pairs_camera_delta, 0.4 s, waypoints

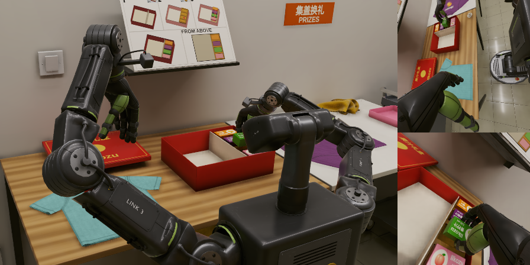R 166 9 1638, -12 90 42, -49 -43 76, 43, tips 15 17 124, 21 75 126, 4 75 125, -13 75 122, -28 71 109. L -186 8 1052, -21 98 0, -39 -9 -92, 96, tips 15 12 123, 21 -106 124, 4 -106 125, -13 -107 122, -28 -104 102. Base. Camera 731, 4 -93 -37

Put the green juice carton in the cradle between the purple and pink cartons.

R: position x=-2 y=+0 z=-2 grip=-14 thumb thumb_x=+1 thumb_y=+9 thumb_z=-1 index index_x=+0 index_y=-4 index_z=-1 middle middle_x=+0 middle_y=-3 middle_z=+0 ring ring_x=+1 ring_y=-1 ring_z=+0 little little_x=+0 little_y=+1 little_z=+0 | L: position x=+0 y=+0 z=+0 | base forward=+0 left=+0 turn_left=+0.0
